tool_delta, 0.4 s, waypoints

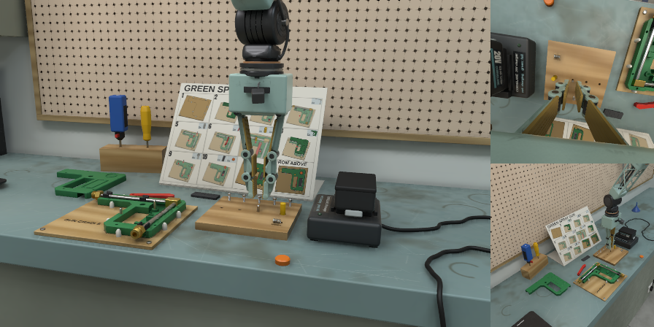R 34 279 927, 0 100 0, -97 0 26, 18. Camera 349, 0 24 97, 100 -1 0

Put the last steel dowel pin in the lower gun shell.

R501501525
